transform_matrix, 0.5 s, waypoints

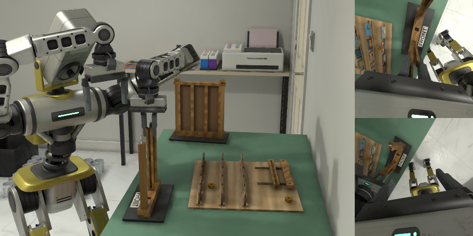R 340 31 371, 0 0 -100, 0 -100 0, 110. L 325 187 241, 2 -1 -100, -68 -74 0, 19. Base. Camera 1604 -609 762, -78 55 -30, 58 81 -1
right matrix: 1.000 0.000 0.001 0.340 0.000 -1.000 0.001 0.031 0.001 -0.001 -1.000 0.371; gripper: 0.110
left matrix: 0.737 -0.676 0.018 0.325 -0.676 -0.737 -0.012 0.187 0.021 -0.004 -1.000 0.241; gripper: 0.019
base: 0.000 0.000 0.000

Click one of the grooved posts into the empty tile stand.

right matrix: 1.000 -0.001 0.001 0.340 -0.001 -1.000 0.001 0.031 0.001 -0.001 -1.000 0.371
left matrix: 0.737 -0.676 0.017 0.325 -0.676 -0.737 -0.012 0.187 0.021 -0.003 -1.000 0.220; gripper: 0.010
